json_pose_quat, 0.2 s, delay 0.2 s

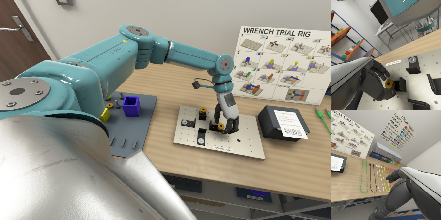R 537 -279 344, 0 1 -100, 100 0 0, 96, tips 15 -12 123, 21 106 124, 4 106 125. L 480 170 42, -2 -5 -100, 27 96 -5, 35, tips 15 -22 124, 24 -71 125, 6 -71 125. Base. Head 50 50. Camera 105 59 518, 42 49 -76, 76 -65 0
{"right": {"position": [0.537, -0.279, 0.344], "rotation": [0.001, -0.708, -0.706, -0.004], "gripper": 0.096, "thumb": [0.015, -0.012, 0.123], "index": [0.021, 0.106, 0.124], "middle": [0.004, 0.106, 0.125]}, "left": {"position": [0.480, 0.170, 0.042], "rotation": [0.005, -0.136, -0.990, 0.026], "gripper": 0.035, "thumb": [0.015, -0.022, 0.124], "index": [0.024, -0.071, 0.125], "middle": [0.006, -0.071, 0.125]}, "base": [0.000, 0.000, 0.000], "head": [0.868, 0.867]}

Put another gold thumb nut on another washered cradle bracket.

{"left": {"position": [0.446, 0.192, 0.097], "rotation": [0.005, -0.168, -0.985, 0.026], "index": [0.024, -0.072, 0.125], "middle": [0.006, -0.072, 0.125]}, "head": [0.866, 0.866]}
